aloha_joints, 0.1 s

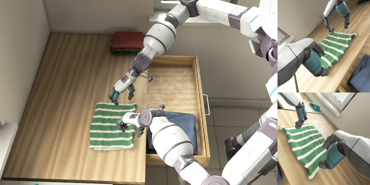R joints 96 51 -99 102 48 -40 44, 748 -173 209, 4 1 -100, 90 43 4, 61, tips 21 18 153, 30 98 154, 6 99 154. L joints 76 40 -76 107 38 -58 41, 699 35 206, 3 -1 -100, -87 50 -4, 61, tips 21 -17 153, 30 -98 155, 6 -99 155. Torso joints 496. Base. Camera 682 1061 1618, -1 -67 -74, -100 1 1
[1.334, 0.706, -1.320, 1.872, 0.664, -1.007, 0.721, 0.51, 0.021, -0.017, 0.153, 0.030, -0.098, 0.155, 0.006, -0.099, 0.155, 1.676, 0.889, -1.722, 1.778, 0.845, -0.707, 0.770, 0.51, 0.021, 0.018, 0.153, 0.030, 0.098, 0.154, 0.006, 0.099, 0.154, 0.496, 0.000, 0.000, 0.000]

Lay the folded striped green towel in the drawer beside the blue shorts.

[1.364, 0.703, -1.331, 1.838, 0.765, -0.966, 0.608, 0.51, 0.021, -0.017, 0.153, 0.030, -0.099, 0.155, 0.006, -0.098, 0.154, 1.707, 0.873, -1.746, 1.726, 0.970, -0.654, 0.622, 0.51, 0.021, 0.017, 0.153, 0.030, 0.098, 0.154, 0.006, 0.099, 0.154, 0.495, 0.000, 0.000, 0.000]
